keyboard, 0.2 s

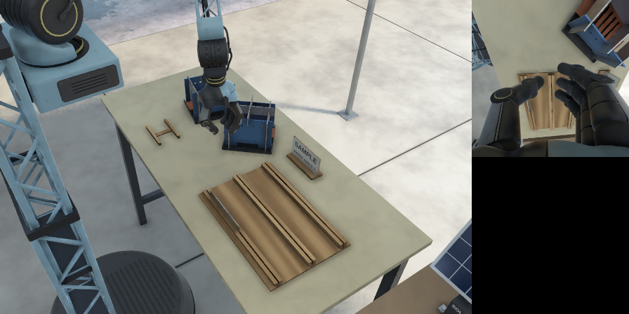R -49 887 1127, 6 100 4, 88 -7 46, 22, tips 0 -24 175, 30 21 178, 0 22 178, -30 21 178. Camera 1940, 0 67 74, 100 0 0

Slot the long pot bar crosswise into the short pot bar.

> d9 f7 s57 q1
